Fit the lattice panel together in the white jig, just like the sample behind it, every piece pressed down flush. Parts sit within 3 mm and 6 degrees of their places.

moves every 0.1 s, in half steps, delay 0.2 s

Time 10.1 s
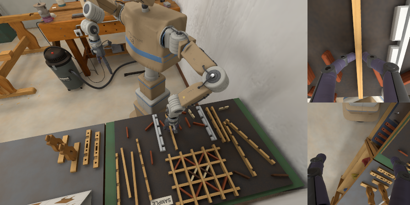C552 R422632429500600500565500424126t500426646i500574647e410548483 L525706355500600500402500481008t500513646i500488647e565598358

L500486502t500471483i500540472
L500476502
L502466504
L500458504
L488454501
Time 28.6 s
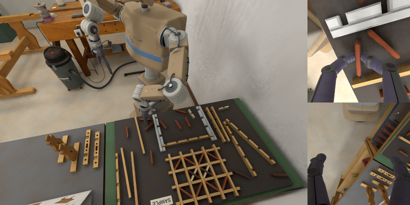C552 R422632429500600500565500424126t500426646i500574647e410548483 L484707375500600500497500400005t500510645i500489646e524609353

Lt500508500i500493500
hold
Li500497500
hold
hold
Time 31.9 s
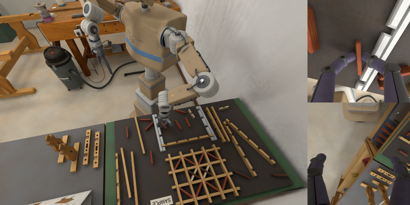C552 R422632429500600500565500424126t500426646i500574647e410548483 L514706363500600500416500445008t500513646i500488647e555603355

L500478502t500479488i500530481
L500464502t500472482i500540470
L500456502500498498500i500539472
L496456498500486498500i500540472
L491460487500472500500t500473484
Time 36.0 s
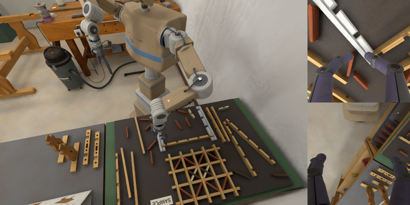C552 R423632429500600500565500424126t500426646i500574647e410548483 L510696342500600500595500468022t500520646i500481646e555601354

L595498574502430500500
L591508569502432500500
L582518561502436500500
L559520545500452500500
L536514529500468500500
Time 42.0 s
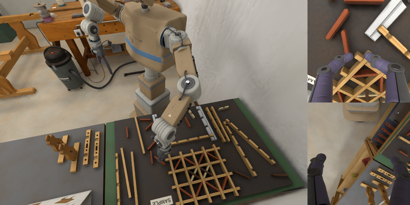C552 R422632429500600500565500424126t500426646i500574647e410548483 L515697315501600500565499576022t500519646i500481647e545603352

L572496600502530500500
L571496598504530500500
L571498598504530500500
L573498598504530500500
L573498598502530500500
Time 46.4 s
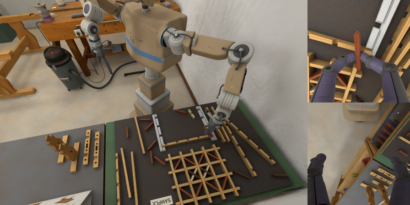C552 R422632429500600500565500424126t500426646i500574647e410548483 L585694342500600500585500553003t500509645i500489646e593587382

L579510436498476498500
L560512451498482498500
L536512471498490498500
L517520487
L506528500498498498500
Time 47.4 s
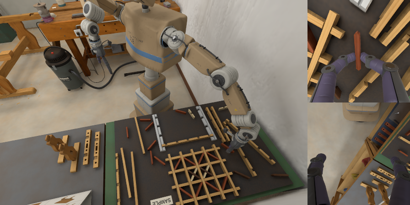C552 R422632429500600500565500424126t500426646i500574647e410548483 L608705322500600500570500571003t500509645i500489646e577605366

hold
L498496504
hold
hold
Lt500480489i500533480
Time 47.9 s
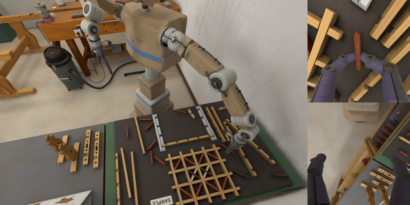C552 R422632429500600500565500424126t500426646i500574647e410548483 L609706321500600500570500571003t500509645i500489646e577606366

Lt500493497i500512495
Lt500501500i500499500
Lt500503500i500497500
Lt500504500i500495500
Lt500508500i500493500
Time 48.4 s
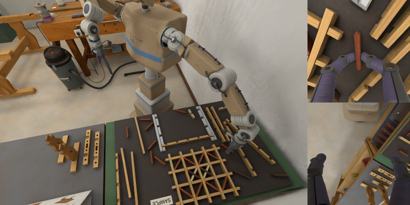C552 R422632429500600500565500424126t500426646i500574647e410548483 L609706321500600499570500571007t500511645i500488646e577606366

L498494504
Li500497500
hold
hold
hold
hold
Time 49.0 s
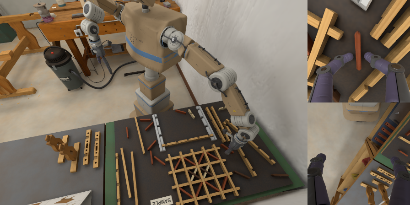C552 R422632429500600500565500424126t500426646i500574647e410548483 L608706321500600500570500571022t500519645i500481646e577606366

L498492504
L498484504
L498474504
L498468506
L498466506
L498468504
L498468504
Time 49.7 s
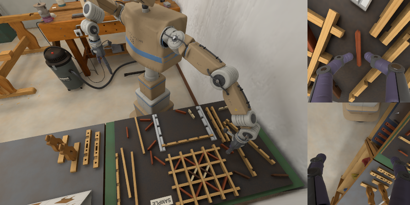C552 R422632429500600500565500424126t500426646i500574647e410548483 L608703321500600499570500571022t500519645i500481646e578602366

L500460504
L498452504
L498456504
L498468506
L498482506
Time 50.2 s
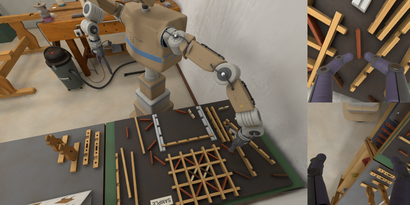C552 R422632429500600500565500424126t500426646i500574647e410548483 L608693321500600499570500571022t500519645i500481646e580598367

hold
hold
hold
hold
hold
L497494508
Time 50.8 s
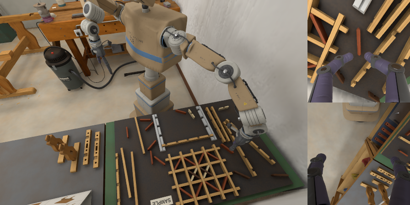C552 R422632429500600500565500424126t500426646i500574647e410548483 L608690321500600500570500571022t500519645i500481646e580598367

hold
hold
hold
L500496504500502500500
L507492509500512496500
L521486518501530492500
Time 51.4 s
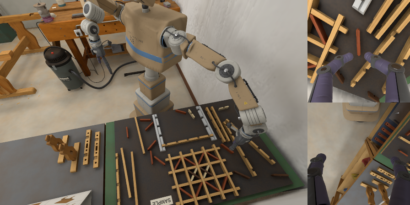C552 R422632429500600500565500424126t500426646i500574647e410548483 L608690322500600500570500571022t500519645i500481646e580597368

L534484527503546490500
L539484535505552488500
L533488535507550489500
L522490528505536492500e511498511
L511494517502518496500
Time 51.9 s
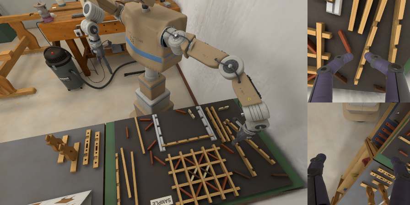C552 R422632429500600500565500424126t500426646i500574647e410548483 L617687328509600501591491539022t500519645i500481646e585593372

hold
hold
L498496504502500500500
hold
L502502506500502500500
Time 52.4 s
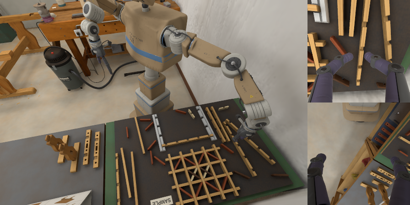C552 R422632429500600500565500424126t500426646i500574647e409548483 L618687329511599502594489532022t500519645i500481646e585594372

L505512508500504498500
L511530511500510498500
L517548513502516496500
L517548513502514496500
L511534511502510498500
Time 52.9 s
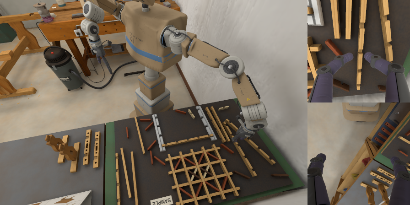C552 R422632429500600500565500424126t500426646i500574647e409548483 L620693330512599502596487526022t500519645i500481646e585595372

L505516510
L501502508500504500500
hold
hold
hold
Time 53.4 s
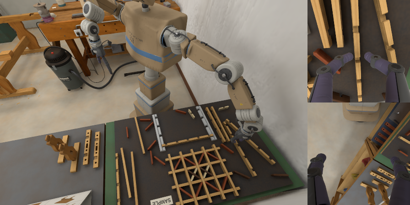C552 R422632429500600500565500424126t500426646i500574647e409548483 L623700332514599503597486519022t500519645i500481646e582598370

hold
L498494504
hold
L498492504
hold
L498494504
hold
Lt500497500i500504500
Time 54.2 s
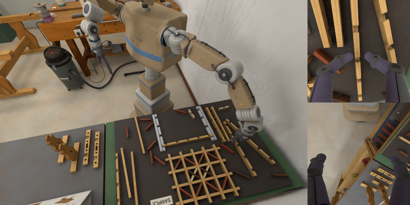C552 R422632429500600500565500424126t500426646i500574647e409548483 L623700332514599503597486519022t500519645i500481646e582598370

L498500506498498500500
L498508506t500497500i500504500
L500522504498498498500t500497501i500504500
L498530504t500497501i500504500
L495520508500500500500t500496500i500504500
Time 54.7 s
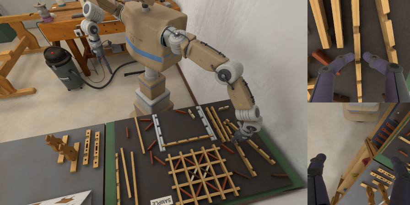C552 R422632429500600500565500424126t500426646i500574647e409548483 L623703331515599502597485520014t500516646i500485646e581599368

Lt500495500i500505500
L498496504t500494498i500508497
Lt500483492i500524487
Lt500473484i500537475
Lt500472482i500540472
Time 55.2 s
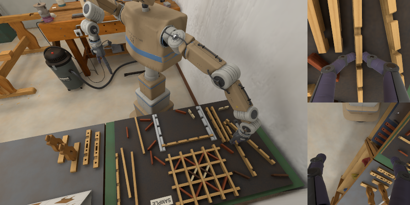C552 R422632429500600500565500424126t500426646i500574647e409548483 L623706332515599503597485520007t500512646i500489646e579602367

Lt500472483
L498490504i500540472
L498482502
L498472502
L498460504
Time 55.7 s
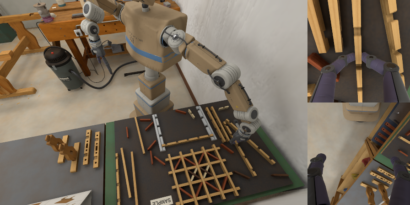C552 R422632429500600500565500424126t500426646i500574647e409548483 L623705332515599503597485520005t500510645i500489646e579601368

L493452508500502500500
L481448513502512502500e526466522
L460454519504526502500e526458526
L432468527506546504500
L401482532508562507500
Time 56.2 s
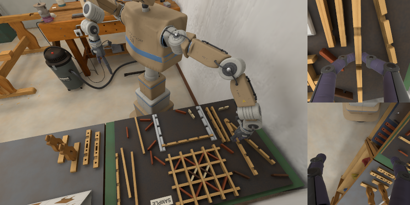C552 R422632429500600500565500424126t500426646i500574647e410548483 L619695333514599502598486511005t500510645i500489646e587592374

L385492537507572509500
L374496540507576509500
L370498544507578509500
L370498544505576510500
L374500542503574510500
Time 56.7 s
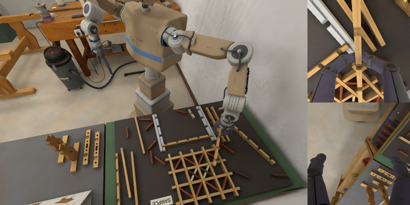C552 R422632429500600500565500424126t500426646i500574647e410548483 L589693343509600501585492448005t500510645i500489646e591583380

L376502542503574508500
L382506541503574508500
L397512536501568508500
L424514528502552506500
L457512517500532504500
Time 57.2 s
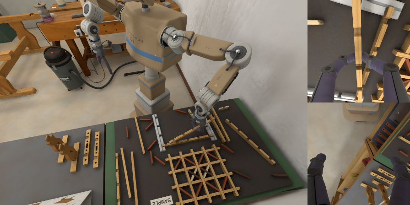C552 R422632429500600500565500424126t500426646i500574647e410548483 L557695353502600499534499406005t500510645i500489646e587586375

L481506511500514502500
hold
Lt500474485i500541471
hold
hold
hold
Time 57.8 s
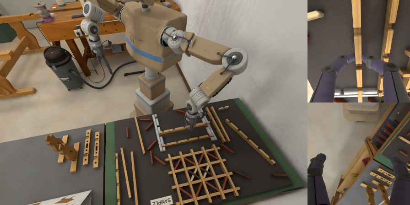C552 R422632429500600500565500424126t500426646i500574647e410548483 L551697355501600500520499402005t500511645i500489646e585588373

L502498500
hold
hold
L500498502
L502500504496500500500
L504504504494500502500
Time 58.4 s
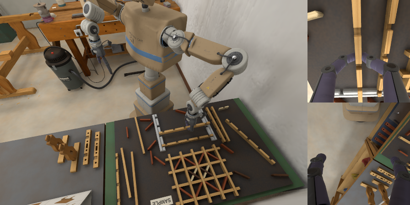C552 R422632429500600500565500424126t500426646i500574647e410548483 L552697354501600500520499402005t500511645i500489646e585588372

L504510504494500502500
L502516504
L500520502
L500522502
L502520502
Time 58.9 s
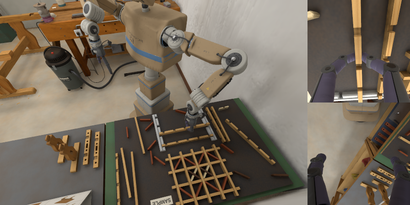C552 R422632429500600500565500424126t500426646i500574647e410548483 L552701355500600496520496402005t500511645i500489646e585589372

L502514504
L502508504
L506508504
L506510502
L506512502
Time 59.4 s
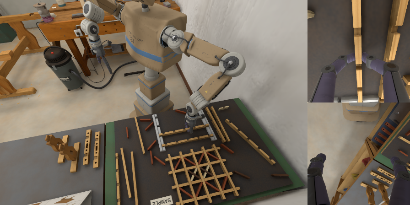C552 R422632429500600500565500424126t500426646i500574647e410548483 L552705355500600496520496402005t500510645i500489646e584591371

L506512502
L504512504
L504510504
hold
hold
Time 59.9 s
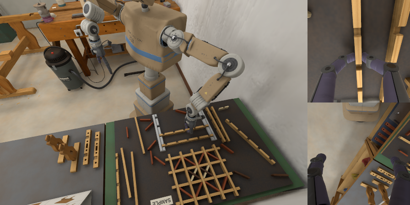C552 R422632429500600500565500424126t500426646i500574647e410548483 L552707355500600496520496402005t500510645i500489645e583592370

L502502502t500486494i500523489
L500498502t500501500i500501500
Lt500502500i500498500
L500498502t500504500i500497500
L500488502t500506500i500495500
L500476504t500506501i500495500
L500468504
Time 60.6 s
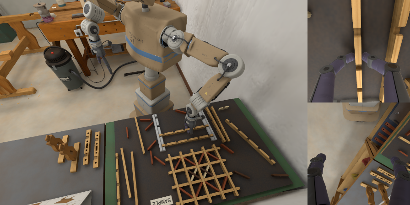C552 R423632429500600500565500424126t500426646i500574647e410548483 L552707355500600496520496402012t500514645i500485646e583591370

L500466504
L500462502e515490515
L502460502
L500472502
hold
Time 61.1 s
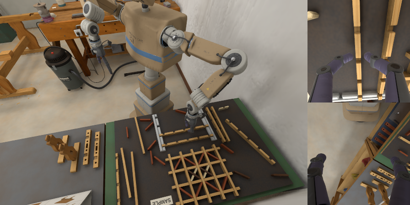C552 R422632429500600500565500424126t500426646i500574647e410548483 L552700355500600496520496402021t500519646i500481646e586588373

L500496502
hold
hold
B495503500
L500496504 B487508501
B478513501
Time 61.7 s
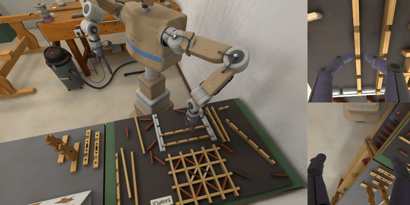C552 R422632429500600500565500424126t500426646i500574647e410548483 L552696354500600496520496402021t500519646i500481646e588587374

B470518501
B464522501
B458525502
B455527502
B453529502
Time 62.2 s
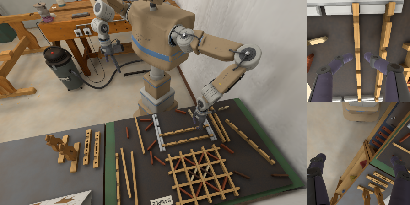C552 R437632431500600500565500424126t500426646i500574647e425548485 L568696357500600496521496402021t500519646i500481646e602587377

B452529502
B454527502
B458525502
B465522502
B472517501
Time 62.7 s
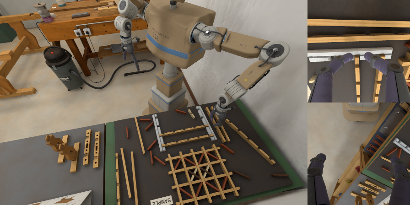C552 R469632436500600500566500425126t500426646i500574647e457548490 L599696363500600496521496402021t500519646i500481646e636587384

B480512501
B488507500
hold
hold
hold
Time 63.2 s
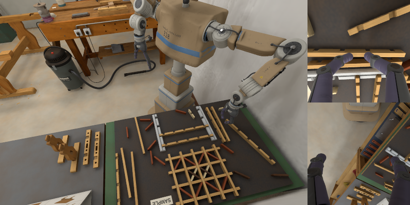C552 R482632438500600500566500425126t500426646i500574647e468548492 L613696366500600496522496402021t500519646i500481646e647587386

hold
hold
hold
hold
hold
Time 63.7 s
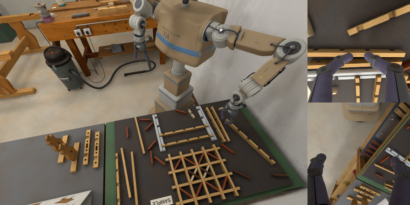C552 R481632438500600500566500425126t500426646i500574647e468548492 L612696365500600496522496402021t500519646i500481646e647587386

L486496503500512498500
L472496504502526496500
L445496508504548494500
L421496512505566492500
L400498520507580492500
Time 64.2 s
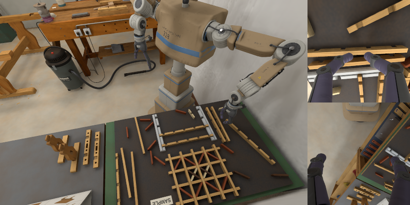C552 R481632438500600500566500425126t500426646i500574647e468548492 L609696366501600497513497401021t500519646i500481646e645588384

L393498528509582491500
L393498538511584491500
L396498546511582493500e388546449
L404506553512580495500e377526456
L418512550512574495500e380510467
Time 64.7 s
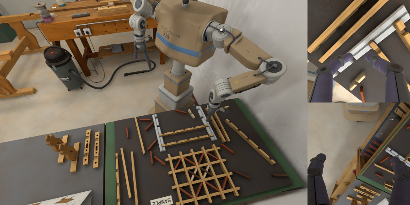C552 R481632438500600500566500425126t500426646i500574647e468548492 L585696371507600502446505416022t500519646i500481646e626603370

L443516540510556497500e409498479
L464514529506536498500e439498489
L485506517504516500500e472498496
hold
L500498502500500500500
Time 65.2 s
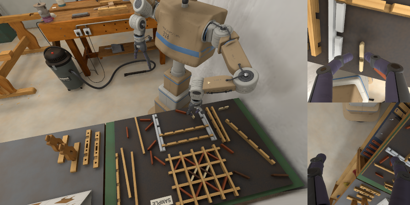C552 R481632438500600500566500425126t500426646i500574647e468548492 L565700383513599505409514462022t500519646i500481646e599606363

hold
R500498504 L500496504
hold
L502500502t500495500i500504500
L502520502500500502500
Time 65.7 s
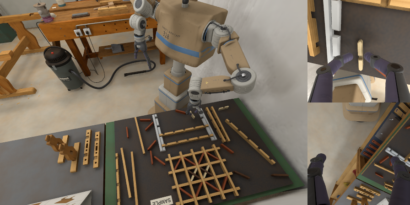C552 R481632438500600500566500425126t500426646i500574647e468548492 L565700383513599505408515462022t500519646i500481646e598606363

L500536502t500495500i500504500
L500528502t500495500i500504500
Lt500495500i500504500
Lt500495500i500504500
Lt500499500i500501500
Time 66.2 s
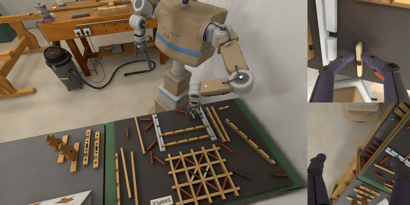C552 R481632438500600500566500425126t500426646i500574647e468548492 L565706383513599506408514463011t500513646i500485646e598609363

Lt500489495i500516493
L500496502t500479488i500531482
L500488502t500472481i500540472
L500476502t500473482i500539473
L500464502t500473483e500478496
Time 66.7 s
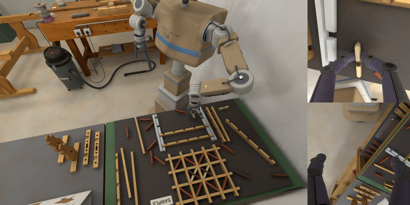C552 R481632438500600500566500425126t500426646i500574647e468548492 L565706383513599505408514462004t500509645i500488645e599609363

L502454502e506470494
L513454493
L526460480500500500500
L547476458498500502500
L569490437498500504500
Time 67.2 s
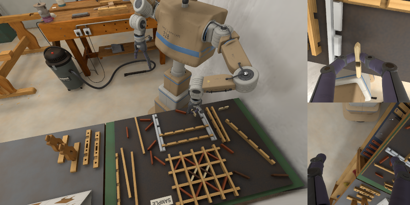C552 R481632438500600500566500425126t500426646i500574647e468548492 L566697382512599505408513462003t500508645i500488645e601603363

L584496422498500506500
L591498415498500506500
L595498413496500506500
L595496413
L595496413496500504500
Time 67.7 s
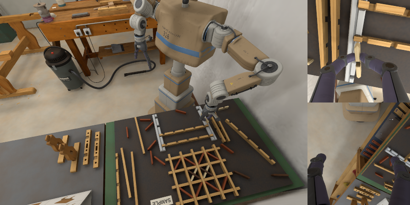C552 R482632438500600500566500425126t500426646i500574647e468548492 L584695364508600504408509462003t500508645i500488645e623598368

L591496413496502506500
L593496413496502506500
L595498413496500506500
L589504419496500504500
L576510430496502504500
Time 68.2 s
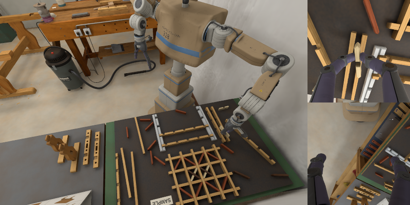C552 R481632438500600500566500425126t500426646i500574647e468548492 L609695340503600502408504462003t500508645i500488645e635596375

L556512448
L535514469
L513522489498500500500
L504530498
L500532504
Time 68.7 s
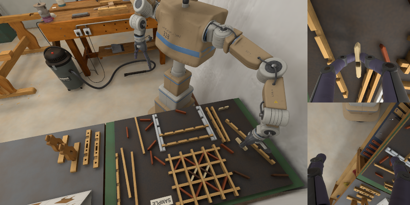C552 R481632438500600500566500425126t500426646i500574647e468548492 L627699322500600501407500462003t500508645i500488645e626601370

L498526504
L498520504e483510493
L498512504e486506495
hold
L500500504
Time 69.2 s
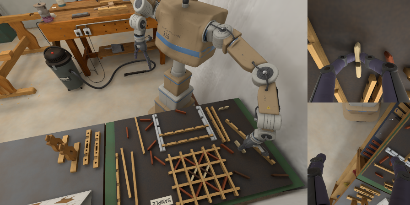C552 R481632438500600500566500425126t500426646i500574647e468548492 L628707322500600500408500462003t500508645i500488645e623605369

hold
hold
L500498504t500486493i500522489
Lt500499500i500501500
Lt500502500i500498500
L500496504t500504500i500496500
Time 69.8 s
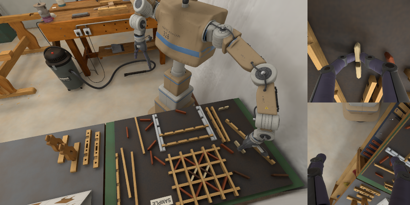C552 R481632438500600500566500425126t500426646i500574647e468548492 L628707322500600500408500462004t500509645i500488645e623605369

L502486504t500508500i500494500
L500474504t500509500i500493500
L500468506t500506501i500497501
L502466506
L515460513502496498500
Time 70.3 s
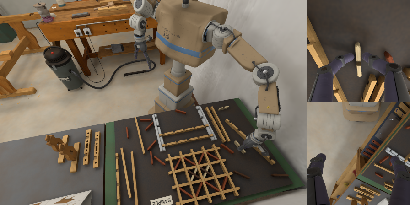C552 R482632438500600500566500425126t500426646i500574647e468548492 L628704322500600500408500462021t500518645i500481646e625602370

L532462525504490494500
L557482539507484489500
L574506548507482485500
L565514543507484485500
L546512532505488488500
